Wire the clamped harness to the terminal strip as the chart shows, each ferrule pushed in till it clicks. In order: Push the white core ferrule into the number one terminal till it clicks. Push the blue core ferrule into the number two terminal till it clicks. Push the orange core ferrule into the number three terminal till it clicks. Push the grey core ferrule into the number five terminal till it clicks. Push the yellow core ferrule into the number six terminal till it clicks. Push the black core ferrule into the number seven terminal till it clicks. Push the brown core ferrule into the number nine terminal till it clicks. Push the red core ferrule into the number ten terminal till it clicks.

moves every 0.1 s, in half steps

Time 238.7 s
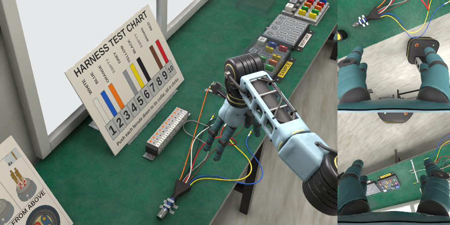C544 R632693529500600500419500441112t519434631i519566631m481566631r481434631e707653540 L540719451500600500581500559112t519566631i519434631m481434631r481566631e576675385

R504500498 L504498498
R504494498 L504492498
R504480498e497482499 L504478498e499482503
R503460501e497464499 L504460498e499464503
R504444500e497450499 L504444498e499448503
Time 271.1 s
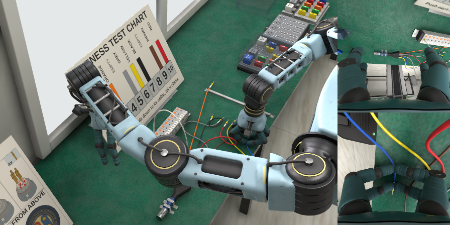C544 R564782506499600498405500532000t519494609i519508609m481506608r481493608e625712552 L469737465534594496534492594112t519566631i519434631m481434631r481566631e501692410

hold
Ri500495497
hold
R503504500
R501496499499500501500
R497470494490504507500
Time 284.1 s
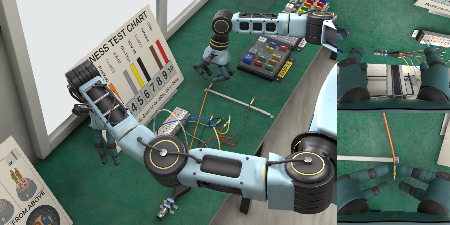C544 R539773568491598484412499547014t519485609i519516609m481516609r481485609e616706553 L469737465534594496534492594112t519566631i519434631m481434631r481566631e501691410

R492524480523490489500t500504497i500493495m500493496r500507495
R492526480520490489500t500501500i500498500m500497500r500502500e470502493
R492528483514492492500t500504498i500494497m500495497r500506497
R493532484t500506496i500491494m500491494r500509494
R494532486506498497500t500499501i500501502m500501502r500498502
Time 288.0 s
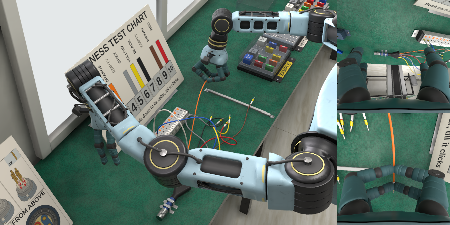C544 R536766560486597482411496545000t519494609i519507609m481506608r481494608e618705554 L469737465534594496534492594112t519566631i519434631m481434631r481566631e501691410

Rt500507494i500489492m500491493r500509493
Rt500508494i500489491r500510492
R496492493497500503500i500488491m500490492
R476466482487504510500t500508493i500488490r500511491
R455440466474506520500t500509493i500487490m500489491
R442422456466510525500i500487489m500489490r500512490
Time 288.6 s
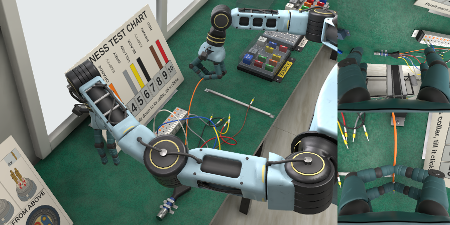C544 R531760557480594474412494548000t519494609i519506609m481505608r481494608e617705554 L469737465534594496534492594112t519566631i519434631m481434631r481566631e501691410

R438420449462510527500i500486489m500488490
R442430447460510528500t500509492i500486488m500488489r500513489
R449442446459510530500t500510492i500485487m500487489e496510496
R456456445460512531500r500514488e504516496
R463466443460512531500t500510491i500484486m500486488r500514487e511522494
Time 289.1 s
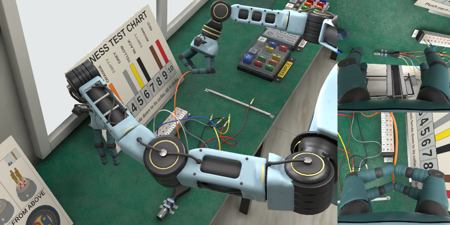C544 R519747546460579453418492556000t519495609i519506609m481505608r481494608e616706553 L469737465534594496534492594112t519566631i519434631m481434631r481566631e501692410

R468476442460512531500t500511491m500486487r500515487
R471484439460510531500t500511490i500484485m500485486r500515486
R472492438459510530500i500483484r500516485
R472496435459512530500t500512490m500484485
R471502431460512531500t500512489i500482483r500516484
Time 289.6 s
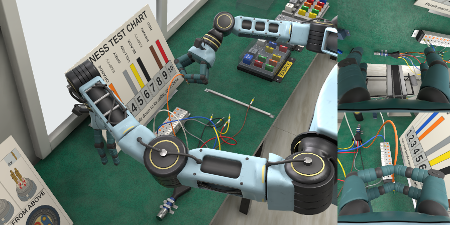C544 R513745533442553438424493564000t519495609i519506609m481505608r481495608e619713551 L469737465534594496534492594112t519566631i519434631m481434631r481566631e501692410

R469508424460512531500m500483484r500517484
R465514414460512531500i500481482m500483483r500517483
R462520408460512531500t500513488i500481481m500483482r500518482
R459526402460512531500m500482481
R457530399462510530500i500480480r500518481
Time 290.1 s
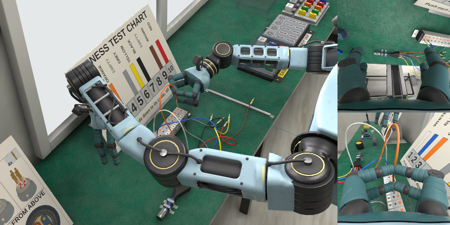C544 R505748515430521432430496571000t519495608i519506609m481505609r481495608e619727541 L469737465534594496534492594112t519566631i519434631m481434631r481566631e501692410

R457532405467510524500m500481480r500519481e468566422
R454532416472508520500t500514487i500480479m500481479r500519480e461552426
R456528433480506514500i500479478r500519479
R461526449486504511500m500480478r500520479
R473516467t500514486i500479477m500480477r500520478
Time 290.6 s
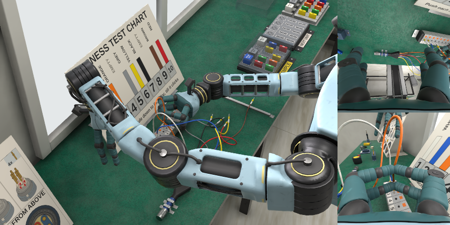C544 R496753502426502433433500574000t519495608i519506609m481505609r481495608e612737527 L469737465534594496534492594112t519566631i519434631m481434631r481566631e501692410

R486508483497502503500i500478476m500479476
Rt500515485r500521476
Ri500478475m500479475
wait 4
R501498501
hold
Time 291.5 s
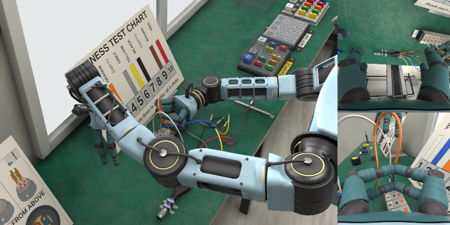C544 R494754500425500434434500575000t519495608i519506609m481505609r481495608e610738525 L469737465534594496534492594112t519566631i519434631m481434631r481566631e501692410

hold
hold
R500504497
R500512494
R499514493
R500514494
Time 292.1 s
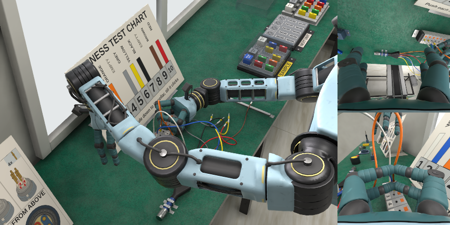C544 R494756500425500434434500575000t519495608i519506609m481505609r481495608e609738524 L469737465534594496534492594112t519566631i519434631m481434631r481566631e501692410

R500514497
R500514497
R501510499
hold
hold
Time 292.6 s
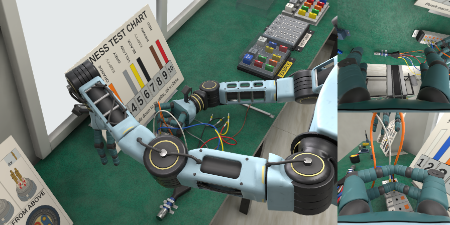C544 R494758499425500434434500575000t519495608i519506609m481505609r481495608e608739523 L469737465534594496534492594112t519566631i519434631m481434631r481566631e501692410

hold
hold
R501506499
R501514499
R501522499
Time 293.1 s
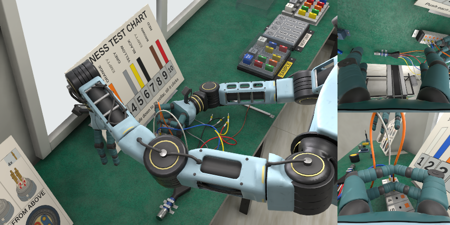C544 R493759499425500434434500575000t519495608i519506609m481505609r481495608e608739523 L469737465534594496534492594112t519566631i519434631m481434631r481566631e501692410

R501522499
R503522500
hold
hold
R503516500
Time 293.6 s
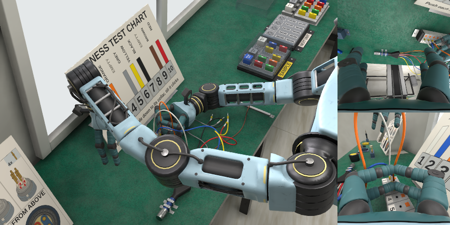C544 R493760499425500434434500575000t519495608i519506609m481505609r481495608e607739522 L469737465534594496534492594112t519566631i519434631m481434631r481566631e501692410

hold
hold
hold
R503506500
R503498500
R503496500
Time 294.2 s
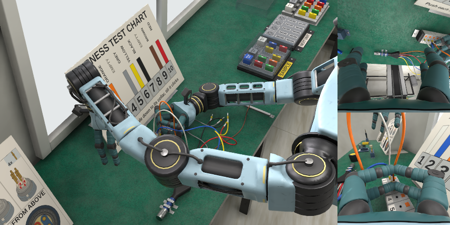C544 R493760499425500434434500575000t519495608i519506609m481505609r481495608e607739522 L469737465534594496534492594112t519566631i519434631m481434631r481566631e501692410

hold
hold
hold
hold
Rt500512487i500480478m500481478r500518479
R503498500t500500495i500494491m500494491r500506492
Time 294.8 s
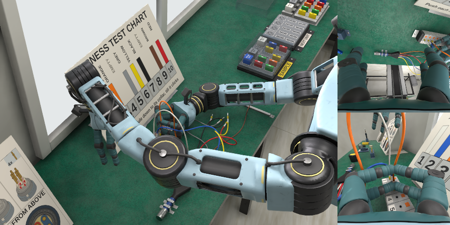C544 R493760499425500434434500575000t519495608i519506608m481505609r481495608e608739522 L469737465534594496534492594112t519566631i519434631m481434631r481566631e501692410

Rt500485500i500512499m500513499r500487500
Rt500481502i500520502m500520501r500480502
R506500503t500481503i500521503m500521502r500479503
R507500504t500486502i500512502m500512502r500488502
R511498509t500491501m500504501
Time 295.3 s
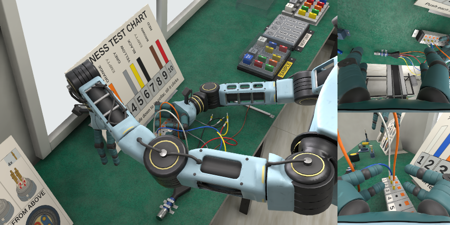C544 R494760500425500434434500575034t519475609i519525609m481525609r481475609e608739522 L469737465534594496534492594112t519566631i519434631m481434631r481566631e501692410

R513496513i500501500r500499500
R518494518
R521494521
R525494526
R528494528t500499500
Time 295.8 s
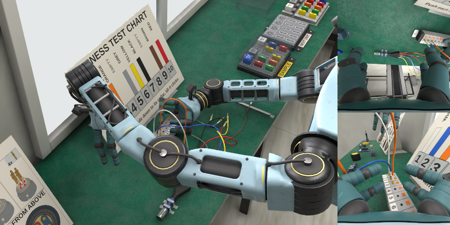C544 R498759504425500434434500575035t519474610i519525610m481525610r481475610e611739524 L469737465534594496534492594112t519566631i519434631m481434631r481566631e501692410

R534492537t500500499
R541492547e530490524
R551494557e537488528
R559492562501500499500
R568488563509498492500
